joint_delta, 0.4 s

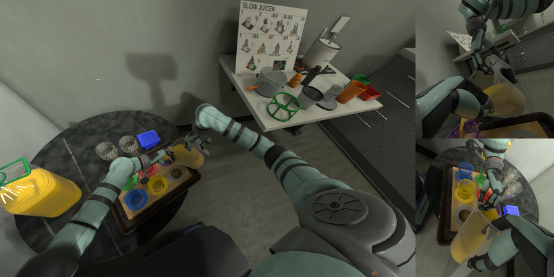R joints 45 44 -27 97 91 -106 18, 506 -219 604, -32 -28 -90, 49 77 -41, 49, tips 12 9 105, 18 72 106, 3 71 106. L joints 50 8 -34 56 111 -51 -46, 516 -107 543, -22 -60 -77, -51 75 -43, 0, tips 13 -35 104, 17 -45 105, 4 -45 104. Torso joints 94. Base. Head -29 39. Camera 246 -42 1172, 42 -37 -83, -45 -88 16

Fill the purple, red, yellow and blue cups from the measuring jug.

R496501506506500507498485t506533492i500491500m500488497 L500499499498500500499500t504473485i499519490m499507496 B500500500 E501500
